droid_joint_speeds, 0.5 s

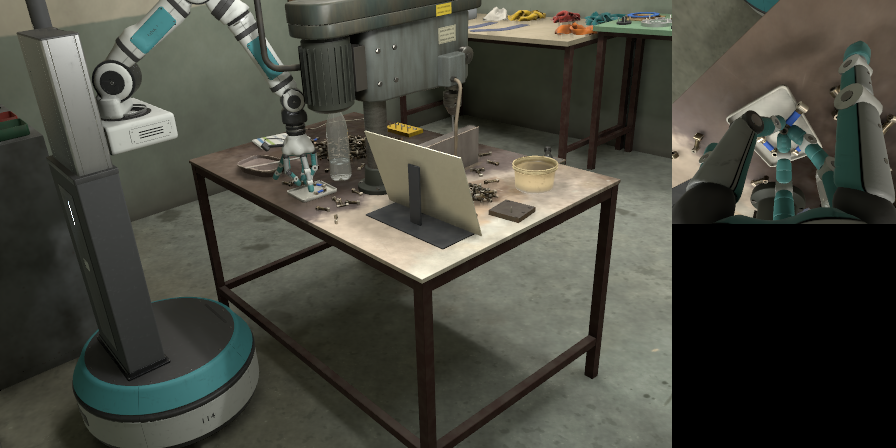R joints 33 44 110 -8 28 -27, 462 -276 40, -4 -5 -100, 100 2 -4, 7, tips 0 -11 146, 97 -31 142, 7 9 145, -7 10 145, -93 -30 143. Torso joints 659. Base. Camera -490 -1823 728, 51 75 -42, 80 -60 -9

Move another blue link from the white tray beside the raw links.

[-0.46, -0.14, 0.06, 0.11, 0.09, -0.41, 1.00, 0.000, 0.000, 0.000, 0.000, 0.000, 0.000, 0.000, 0.000, 0.000, 0.000, 0.000, 0.000, 0.004, 0.000, 0.002, 0.000, 0.000, 0.000, 0.000]
